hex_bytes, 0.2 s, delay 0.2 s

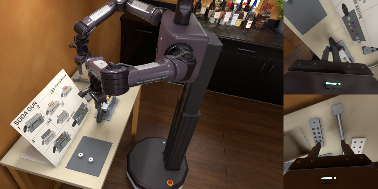R -303 796 1118, 0 100 0, 41 0 91, 68. L -166 818 802, 0 100 0, -61 0 79, 12. Base. Camera 1812, 6 66 75, 100 -9 0

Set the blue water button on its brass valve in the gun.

80380680280080080060C6F995880F7FE80687BFFF800800800
